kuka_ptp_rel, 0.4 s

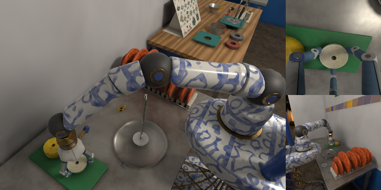R joints -32 76 19 54 -22 53 -107, 524 395 41, -1 0 -100, -93 38 1, 69, tips 0 -42 147, 38 22 147, -37 21 147. Torso joints 591. Base. Camera 173 558 767, 33 -62 -71, -85 -53 7

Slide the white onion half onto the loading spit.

PTP_REL {A1 0.28, A2 -2.15, A3 0.22, A4 1.63, A5 0.15, A6 0.59, A7 0.20}
GRIP(54.0)
